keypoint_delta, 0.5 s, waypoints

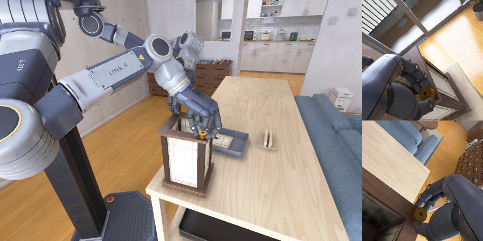R 51 264 417, 1 100 0, 96 -1 -28, 18, tips 11 30 124, 24 62 125, 6 63 125, -10 43 56, -22 41 51. L -20 263 575, 0 100 0, 37 0 93, 17, tips 18 -30 124, 24 -62 125, 6 -62 125, -10 -43 56, -22 -42 51. Base. Camera 512, -2 47 88, 100 3 0

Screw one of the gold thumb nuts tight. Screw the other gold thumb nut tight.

R501500499513500496484500503t509521493i498492497m500490496r500500499l500500500 L499499500494500487504500514t494481494i498511496m500509496r500501500l501501500 B500500500
